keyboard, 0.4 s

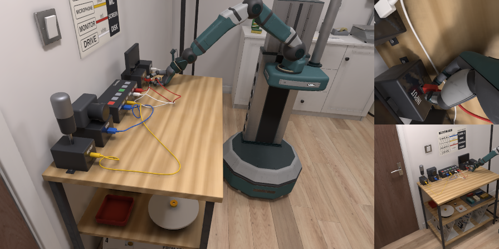R -171 487 1127, -96 5 -28, 2 99 13, 1, tips 17 35 124, 18 56 125, 7 45 63. Base. Camera 525, 3 55 83, 100 -5 0

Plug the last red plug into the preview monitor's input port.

> a2 r1 w6 e1 x1 B 0 0 0.1
